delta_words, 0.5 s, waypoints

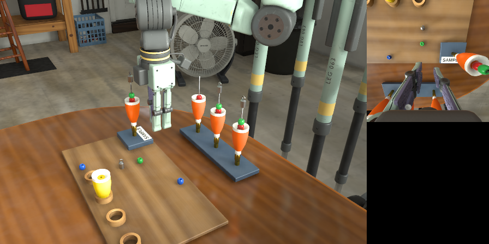R -59 395 712, 0 100 1, -51 -1 86, 27. Base. Camera 1258, 0 49 87, 100 -1 0

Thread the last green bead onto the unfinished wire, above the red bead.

R left 41 down 41 near 44 tipaway 0 B500500500
